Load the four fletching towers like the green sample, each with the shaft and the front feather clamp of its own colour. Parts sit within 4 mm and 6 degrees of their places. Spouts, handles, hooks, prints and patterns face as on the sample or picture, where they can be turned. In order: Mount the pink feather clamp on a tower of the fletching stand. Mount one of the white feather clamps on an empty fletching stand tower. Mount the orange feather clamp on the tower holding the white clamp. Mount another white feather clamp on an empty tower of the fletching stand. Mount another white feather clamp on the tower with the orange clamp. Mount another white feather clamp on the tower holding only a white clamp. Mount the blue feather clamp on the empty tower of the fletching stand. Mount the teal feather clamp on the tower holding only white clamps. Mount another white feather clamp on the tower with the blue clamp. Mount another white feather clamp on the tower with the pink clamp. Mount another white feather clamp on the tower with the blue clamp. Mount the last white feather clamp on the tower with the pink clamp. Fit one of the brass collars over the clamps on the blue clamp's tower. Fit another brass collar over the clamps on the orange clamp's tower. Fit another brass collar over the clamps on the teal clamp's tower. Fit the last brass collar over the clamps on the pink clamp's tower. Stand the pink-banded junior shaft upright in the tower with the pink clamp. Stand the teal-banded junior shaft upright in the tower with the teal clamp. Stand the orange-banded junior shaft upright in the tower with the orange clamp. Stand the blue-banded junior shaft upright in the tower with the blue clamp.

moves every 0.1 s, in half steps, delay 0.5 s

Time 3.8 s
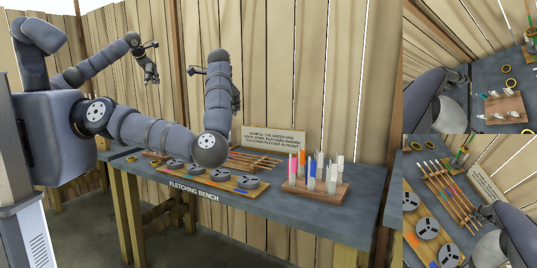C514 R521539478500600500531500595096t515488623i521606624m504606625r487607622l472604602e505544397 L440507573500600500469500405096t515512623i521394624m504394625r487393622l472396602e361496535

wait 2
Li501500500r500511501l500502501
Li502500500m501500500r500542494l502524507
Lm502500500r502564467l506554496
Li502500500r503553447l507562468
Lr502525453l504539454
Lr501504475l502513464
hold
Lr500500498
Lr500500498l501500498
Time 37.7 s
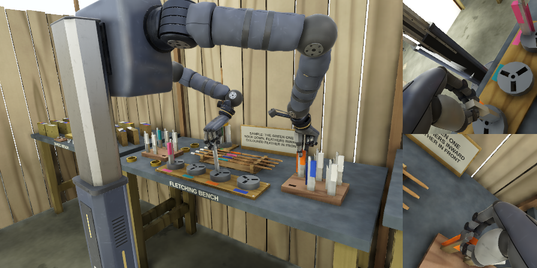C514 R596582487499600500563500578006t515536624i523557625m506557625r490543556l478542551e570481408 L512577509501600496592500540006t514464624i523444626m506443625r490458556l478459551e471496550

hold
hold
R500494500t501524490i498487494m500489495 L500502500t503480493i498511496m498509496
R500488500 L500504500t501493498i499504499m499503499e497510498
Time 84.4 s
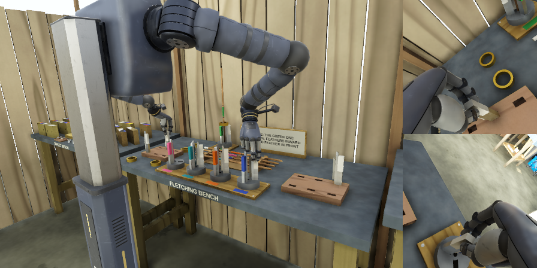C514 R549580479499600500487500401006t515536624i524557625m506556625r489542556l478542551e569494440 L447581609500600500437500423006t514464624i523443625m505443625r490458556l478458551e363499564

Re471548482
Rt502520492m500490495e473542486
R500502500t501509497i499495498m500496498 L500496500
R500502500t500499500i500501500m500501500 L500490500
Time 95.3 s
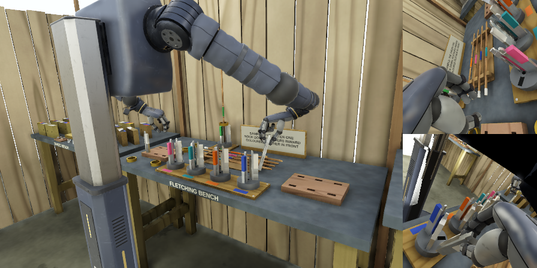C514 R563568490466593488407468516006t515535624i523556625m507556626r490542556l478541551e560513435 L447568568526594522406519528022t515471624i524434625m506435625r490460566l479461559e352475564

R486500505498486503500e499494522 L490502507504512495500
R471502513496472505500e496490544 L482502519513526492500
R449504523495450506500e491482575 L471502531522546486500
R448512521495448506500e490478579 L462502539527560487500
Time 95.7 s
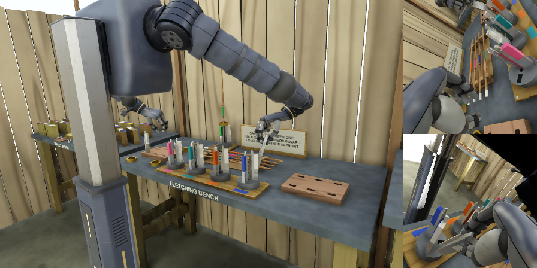C514 R560568491466593484406467507006t515535624i523556625m507556626r490542556l478541551e560512439 L445568570531592522410522537022t515471624i524434625m506435625r490460566l479461559e351474563

R463520513494462505500e485484565 L460504542529566494500
R482524502496478502500e487492542 L461504541528570503500e506528502
R496520495e493498520 L463500537526570509500
R503512492e499502504 L463502537523570516500
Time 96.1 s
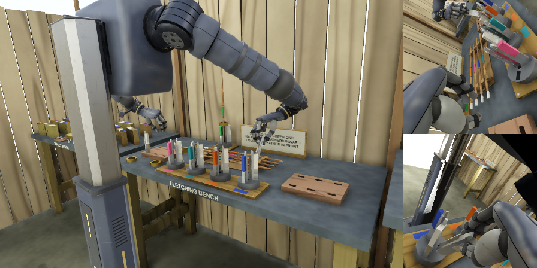C514 R556568493466591478407464494006t515535624i523556625m507556626r490542556l478541551e559510445 L443568572539589523416523550022t515471624i524434625m506435625r490460566l479461559e351474563

L468498541522570521500
L470500542519568528500
L471500541517566534500
L475500538514564539500
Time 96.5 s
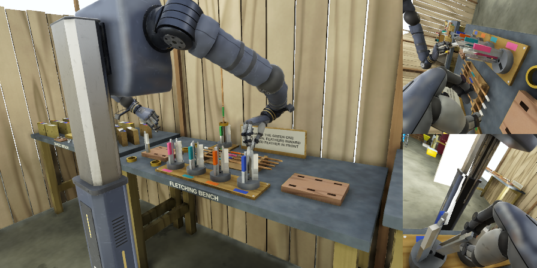C514 R548572496471589465414460469006t515535624i523556625m507556626r490542556l478541551e557507458 L436568581554582518451513586022t515471624i524434625m506435625r490460566l479461559e352477563

L477498535513562544500
L481498533512556545500
L483496530510550544500
R500500500i498490496m498486493r500501500 L489498522507538537500
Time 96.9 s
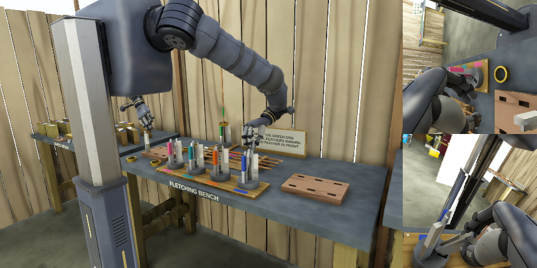C514 R548574495471589466414460469006t515535624i523556625m507556626r490542556l478541551e557507458 L428569589548588505499495600022t515471624i524434625m506435625r490460566l479461559e358486566

L493500513506526526500
L496500505504514515500
hold
L500500500
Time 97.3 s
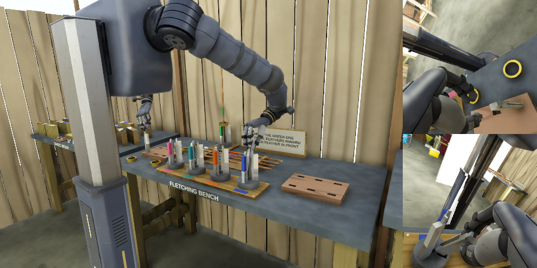C514 R548574495471589466414460469006t515535624i523556625m507556626r490542556l478541551e557507458 L421569597520598498544492589022t515471624i524434625m506435625r490460566l479461559e370494571

hold
hold
R502500501501498506500 L501510498
R500498503503494512500e494488525 L503522500
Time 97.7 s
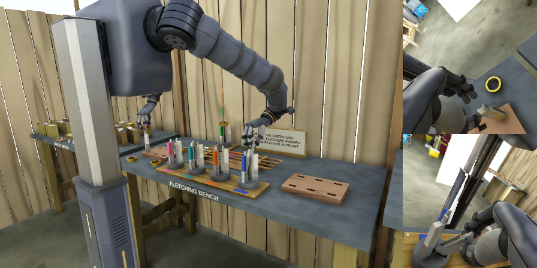C514 R548574495471589466414460469006t515535624i523557625m506556625r490543556l478541551e557507458 L418569601500600500563500578022t515471624i524434625m506435625r490460566l479461559e378497574

R499502502503492512500 L503540500498500499500
R502506501 L502556501
R500510500 L500554500t500496500i500504500m500505500
R502508501e496496512 L501534498
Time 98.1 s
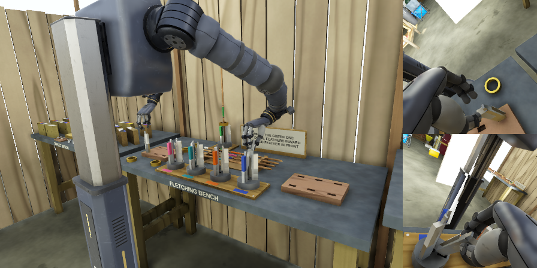C514 R548574495471589466414460469006t515535624i523557625m506555625r490543556l478541551e557507458 L418569601500600500563500578022t515471624i524434625m506435625r490460566l479461559e378497574

R502506501501500498500 L501516498
R499502504502500494500 Lt500497500i500504500m500505500
R490498503505500486500 Li500504500m500505500
R480494500509500477500 Lt500497500i500504500m500505500
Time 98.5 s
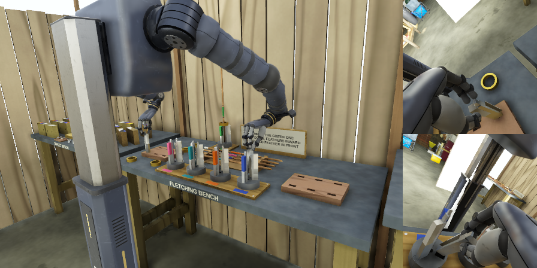C514 R548575495466588466418455465006t515535624i523557625m506555625r490543556l478541551e555506463 L418578601500600499563500578022t515471624i524434625m506435625r490460566l479461559e381500574

R470492493512500469500 Lt500502500i500504500m499500500
R463494486516502467500 Li500504500m500499500
R466496478520502472500 Lt500501500i500505500
R475500472523502482500 Li500505500
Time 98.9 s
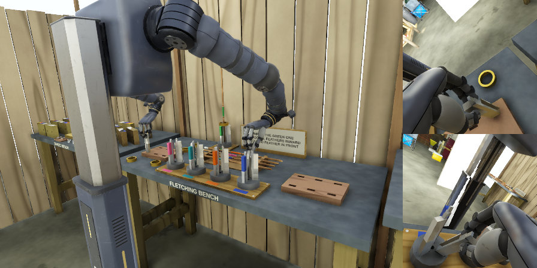C514 R548576496469589467417458464006t515535624i523557625m506555625r490543556l478541551e555506464 L419582601500600500563500578012t515467624i524439625m506441625r490460566l479461559e382502574

R485504469524500490500 Lt501494499i499502499m500503499
R492508467525498496500 Lt502484495i498505497m499507496r500500498l500500498
R496510468524498500500t501524490m499487493 Lt503475491i497509495m499511494r500500497l501500497
R499512474519500501500 Lt503476491i498512495m499511495
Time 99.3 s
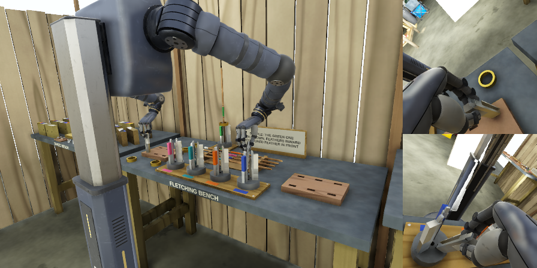C514 R542575494489596476410481461006t515535624i523557625m506555625r490543556l478541551e563500452 L419582600500600500563500578011t515469624i524444625m506442625r490460566l479461559e382502574

R499514484512500501500 Lt502477491i498513495r500500497l501499497
R500516493 Lr500500497
R500514497500500503500 Ll500500498
Lr500500497l500500498
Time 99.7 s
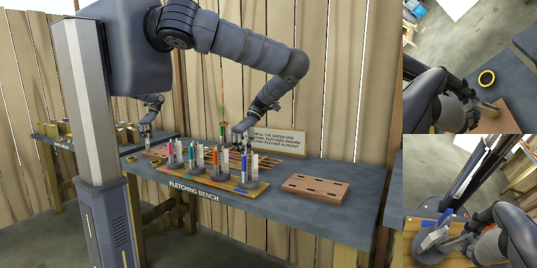C514 R540576488497600493409494459006t515535624i523557625m506555625r490543556l478541551e568497437 L419582601500600500563500578007t515467624i523445625m506444624r490460565l479461559e382502574

R500500500500500500500
Lr500499497l500499498
Rt501522491
R500502500t500511496i499495498m499494497 L500496500
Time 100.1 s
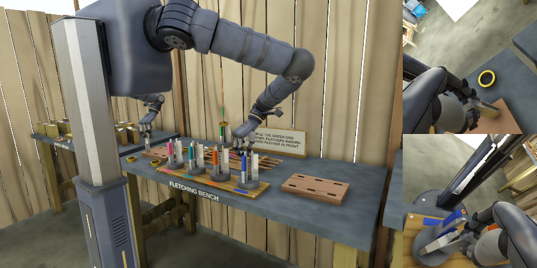C514 R540579486496600501409497458006t515535624i523556625m507556625r490543556l478541551e568498430 L419582600500600500563500578006t515466624i524445625m506445625r490460561l479460555e382502574

Rt500499500i500501500m500501500 L500490500r499499498l500499498
Rt500499500i500502500m500502500 L499478502
Rt500498500i500503500m500503500 L500464500
R500494500t500497500i500504500m500504500 L502454497500496500500r500498499
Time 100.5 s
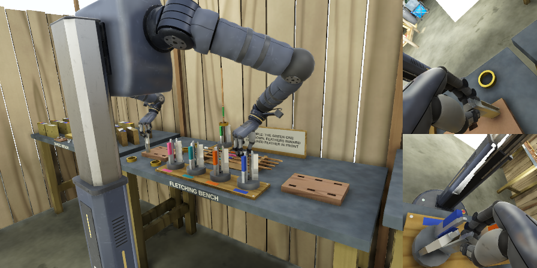C514 R540580486496600501409496459006t515535624i523556625m507556625r490543556l478541551e568498430 L419582600500600500563500578006t515466624i524445625m506445625r490459558l479460553e382502574

R500482500t500494500i500507500m500509500r500499502l500499502 L506448492499488502500
R503464500502502501500t500495500i500505500m500507500r500497504l500499503 L513456482496472505500
R504448498503506502500t500499500i500501500m500502500r500498506l501497504 L521470471495452506500
R510446493507518507500t500497500i500504500m500504500r500499503l501499505 L526486460491438509500
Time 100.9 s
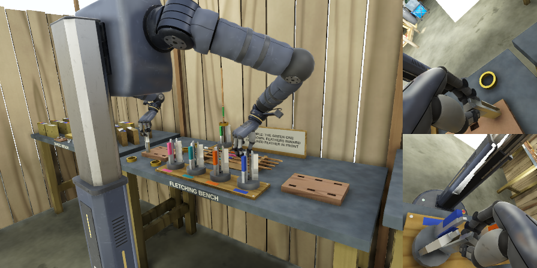C514 R540580486496600501409496459010t515533624i523558625m507557626r490543556l478541551e568498430 L418579601500600500563500578006t515466624i524445625m506445625r490458556l478459551e382501574

R518456488515532513500r500500502 L530496455489430509500
R527474483522546518500r500500502l500500503 L531500453489426509500
R532488479526558522500 L531498453488424506500
R535496476528564520500r500500502l500500502 L531498453488424503500
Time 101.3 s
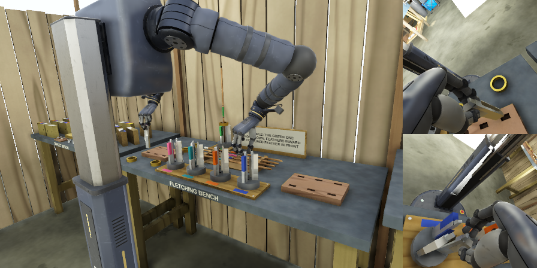C514 R540575486495600502409496459022t515528624i523564625m507565626r490541559l478540553e569496429 L420569598498600498551502586006t515466624i524445625m506444625r490457556l478459551e379498574

R538498475528568515500r500500502 L530500452486424502500
R539498474528570513500r500500502 L528502454486424499500
R540498475525570510500r500500502 L528502454486424499500
R543498474519570504500 L527500453485424497500
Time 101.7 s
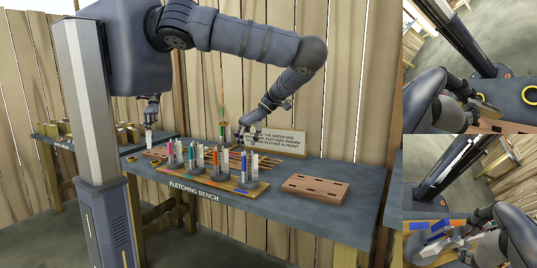C514 R544567484487598516402490484027t515526624i523568625m507569626r490540563l478539558e569492415 L427568588494599489501511599006t515466624i524445625m506444625r490457556l478459551e377499573

R546496474514572501500 L527500453487422493500
R550494472508574496500 L527500453489422492500
R552494473500574493500 L526500450490424490500
R542498479495556494500 L521502461491440491500
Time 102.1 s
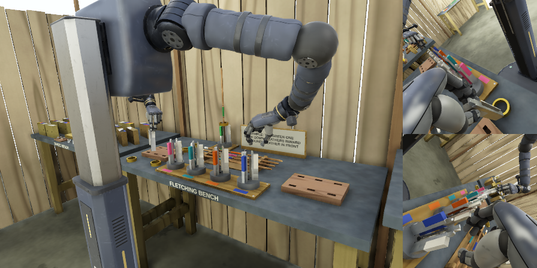C514 R552566480491591541407477530028t515526624i523568625m507569626r490540565l478539559e564488393 L433568578502597478449520583006t515466624i524445625m506444625r490457556l478459551e367497568

R525500489495532496500 L510504480495466496500
R512500497497516498500 L504502491498484499500
R507498500498510499500 L504500495500490497500
R508498499498508499500 L505500494500492497500
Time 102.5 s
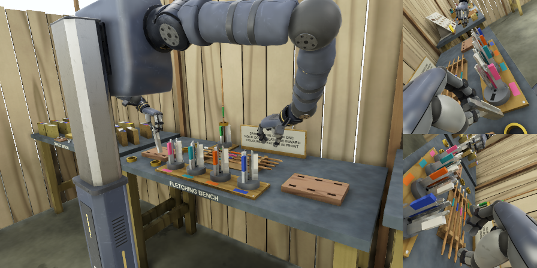C514 R563564474516587547435474571028t515526624i523568625m507569626r490540566l478539559e557479379 L440568567520594474414529541006t515466624i524445625m506444625r490457556l478459551e355488563

R508498496497508498500 L503500492500492497500
R508498496497508498500 L503500492500490497500
R507498497498510499500 L503500492498490499500
R508500499497510500500 L503500492498490499500
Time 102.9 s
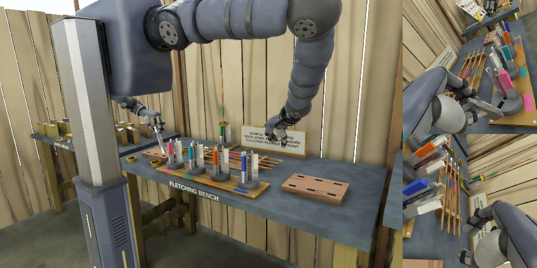C514 R569564471528588539452478585028t515526624i523568625m507569626r490540566l478539559e555474376 L443568563528593477407533518006t515466624i524445625m506444625r490457556l478459551e351481561

R508500499497510500500 L505500494498490499500
R508498496497510498500 L503500492501490498500
R506498495497508498500 L503500492501490498500
R507498497498508499500 L503500492498490499500
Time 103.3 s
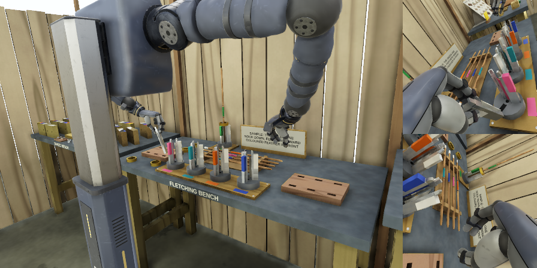C514 R571564470532588535457480588028t515526624i523568625m507569626r490540566l478539559e555473375 L443568562532592478407535511006t515466624i524445625m506444625r490457556l478459551e351480561

R508500499498510499500 L505500494498490499500
R508500499498510499500 L505500494498490499500
R511500495496512499500 L504500491500488497500
R515498493496518499500 L507500487498484496500i497513494
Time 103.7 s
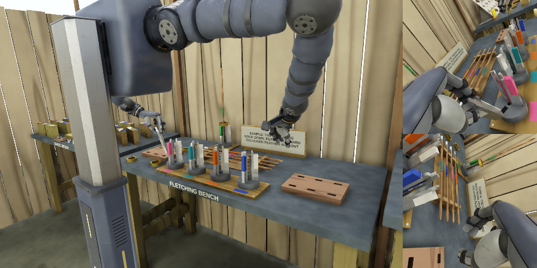C514 R573564470535589530464483592028t515526624i523568625m507569626r490540566l478539559e555473375 L444568560534592480407535505006t515466624i524445625m506444625r490457556l478459551e350479560

R519496491496524499500e497500498 L509502484498480496500e488514482
R520496490496524499500e497498498 L510504483500478497500e485522472
R523494492494524501500e487514488 L509502484500478497500e477534456
R520500492493524503500e487524488 L507504483498478496500e470548439
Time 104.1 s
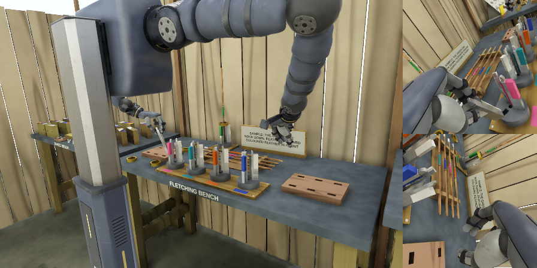C514 R574564469536589526470485594028t515526624i523568625m507569626r490540566l478539559e555473374 L445568559536591482407536497006t515466624i524445625m506444625r490457556l478459551e349479560

R531500485493538507500 L507510480499478494500e467564422
R548494478494558515500 L509518477501476496500
R555492478498566523500 L510522480500480497500
R557492479505566531500 L507520487
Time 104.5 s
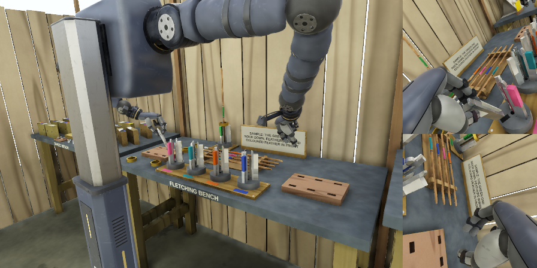C514 R579563467540590517485488598028t515526624i523568625m507569626r490540566l478539559e554472374 L447568556541590487409538483006t515466624i525446625m506444625r490457556l478459551e347482556

R554496480509560536500 L504514495
R550496482509550539500
R539494486508538533500
R525496489507524525500
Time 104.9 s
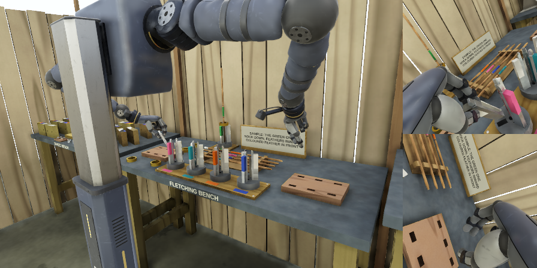C514 R585563463535594501517492598028t515526624i523568625m507569626r490540566l478539559e552476372 L449571552545589493415541468006t515466624i525446625m506444625r490457556l478459551e340496540

R513498492505514514500
hold
hold
hold
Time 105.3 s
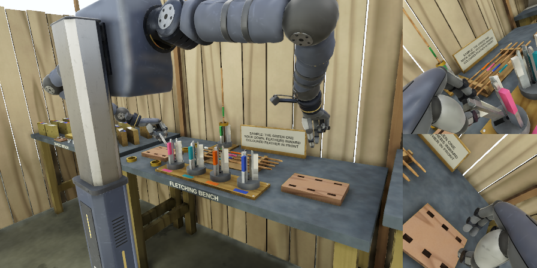C514 R596562459508600497556497583028t515526624i523568625m507569626r490540566l478539559e553477373 L450574551546589494415541466006t515466624i525446625m506444625r490457556l478459551e340501534

L499502502500492500500
R500500500 L499504502500484500500
L499506502
L500508500
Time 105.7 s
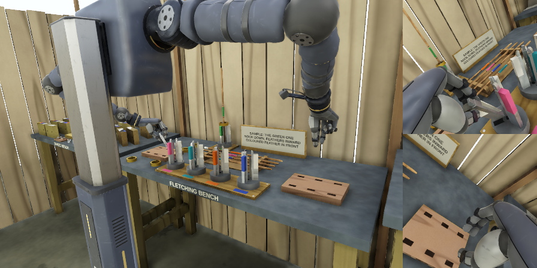C514 R598562458500600500563500577028t515526624i523568625m507569626r490540566l478539559e553477373 L450574551546589494415541466006t515466624i525446625m506444625r490457556l478459551e340501534

L499510502
L496508502499498502500
L495504504499498504500
L499500504497500508500
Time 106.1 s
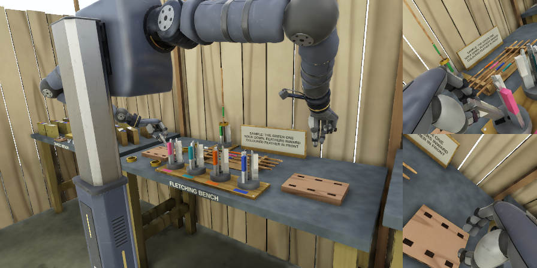C514 R598562458500600500563500578028t515526624i523568625m507569626r490540566l478539559e553477373 L450574551546589497418541460006t515466624i525446625m506444625r490457556l478459551e339504528

L510496510493500517500
L521494515488500526500
L532494518488500533500e532538523
L537496514491500536500
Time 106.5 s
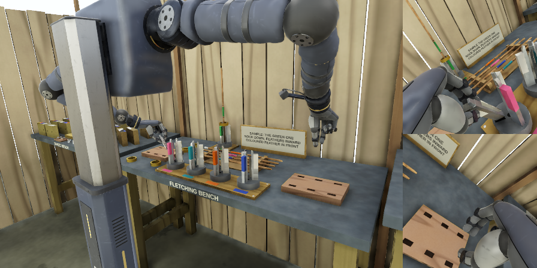C514 R598562458500600500563500578028t515526624i523568625m507569626r490540566l478539559e553477373 L449576552545589497418540459006t515466624i525446625m506444625r490457556l478459551e340506527

L536498501499500532500
L533500492507500527500
L529504484512500524500
L525508479516502519500t504477491i496513494m500511494
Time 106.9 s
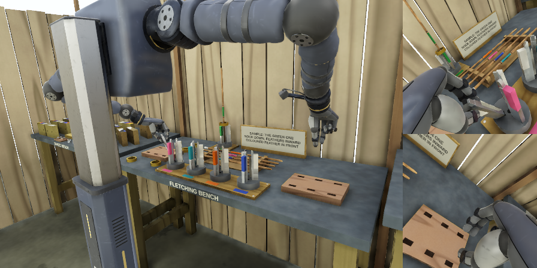C514 R598562458500600500563500578028t515526624i523568625m507569626r490540566l478539559e553477373 L451576554532594492413525458006t515466624i525446625m506444625r490457556l478459551e342507530

L520512480515502513500
L516516484513500509500
L509516491508500506500
L502514497
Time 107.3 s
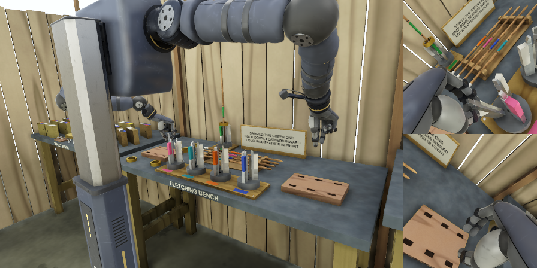C514 R598562458500600500563500578028t515526624i523568625m507569626r490540566l478539559e553477373 L458576554510599493410506458006t514466624i525446625m506444625r490457556l478459551e352520531

L498508499
L500504500
hold
hold
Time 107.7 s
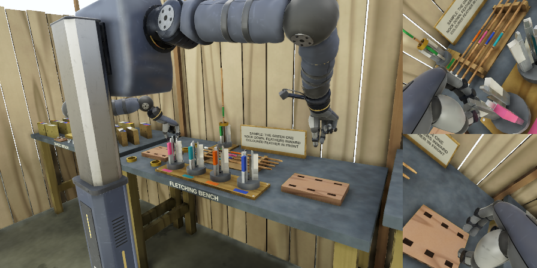C514 R598562458500600500563500578028t515526624i523568625m507569626r490540566l478539559e553477373 L462578550501600503409502458006t515466624i524446625m507444625r490457556l478459551e360529527

Lt503483494i498510496m499507496
L499504502t501494498i499503499m499503499
Lt500501500i500499500m500499500
L500500500t500502500i500498500m500498500
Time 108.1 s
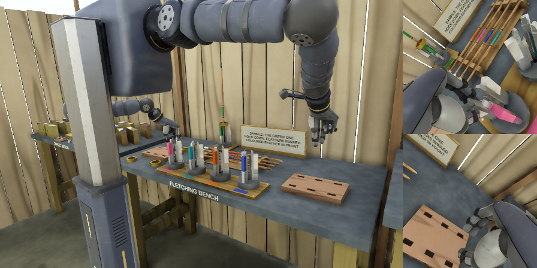C514 R598562458500600500563500578028t515526624i523568625m507569626r490540566l478539559e553477373 L462580550500600503409502459006t515466624i524446625m507445625r490457556l478459551e360530526

L500488500t500503500i500497500m501497500
L499474502t501500500i500499500m500499500
L497460508500504500500t500504500i500493500m500494500r500501501l500500501
L494462515500512500500t500512500i500485500m500485500r500502504l500501503
L486498537499526502500t500521500i500479500m499480500l501503504
L479540556497538500500t500523501i500477501m499478501r500502506l501502505
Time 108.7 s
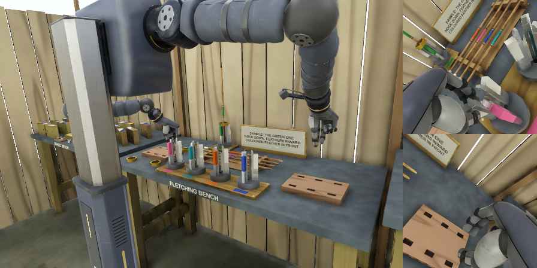C514 R598562458500600500563500578028t515526624i523568625m507569626r490540566l478539559e553477373 L462580550500600503409502459009t515468624i524444625m507443625r490457556l478459551e360530526

L473574572496546499500t500515500i500482500m499483500r500500504l500501503
L468590575496550499500r500500503l500500502
L458584561497550500500r500500502l500500502
L449568540500550500500i500499500r500500502
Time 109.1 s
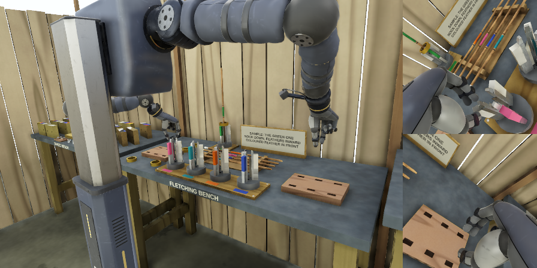C514 R598562458500600500563500578028t515526624i523568625m507569626r490540566l478539559e553477373 L461573552500600503407502462021t515473624i524437625m508436625r490458557l478459552e359527531

L435546505500550500500r500500502l501500502
L422524471498548499500r500500502l501500502
L429508459498538499500
L449502465500526500500r500501501l500500501
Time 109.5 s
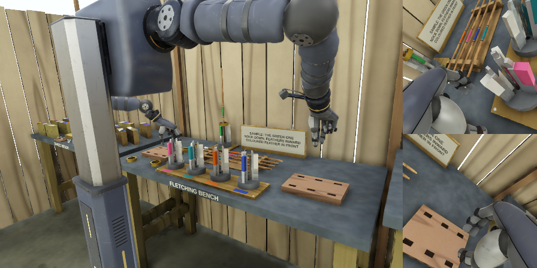C514 R598561458500600500563500578028t515526624i523568625m507569626r490540566l478539559e553477373 L456586565500600501400500494065t515494624i524413625m507413625r490459562l478461556e358514549

L474500478499514502500
L491500491499506502500
hold
L502500501
